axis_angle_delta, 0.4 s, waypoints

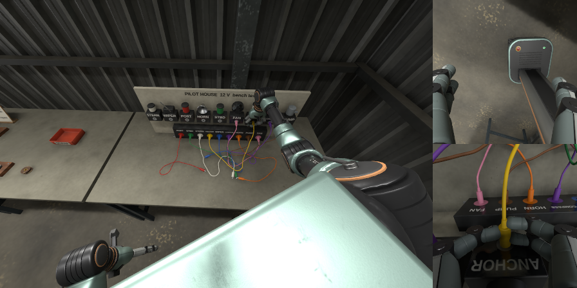R 562 -491 175, 13 -7 -99, 46 89 0, 6, tips 0 -12 128, 12 9 130, -12 12 131. L 228 249 132, 0 -2 -100, -9 -100 2, 126, tips 0 75 145, 12 -74 147, -12 -74 147. Base. Head -26 53. Camera 112 -29 799, 54 -26 -80, -44 -90 0

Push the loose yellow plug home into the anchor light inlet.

right position: 0.2 -0.2 -0.2; rotation: -0.27 -0.94 -0.22 0.4; gripper: 0.0; thumb: 0.0 2.3 -1.7; index: 0.0 -2.1 -1.4; middle: 0.0 -2.3 -1.4
left position: 0.3 -0.2 0.0; rotation: 0.55 0.84 0.02 0.2
base: 0.0 0.0 0.0
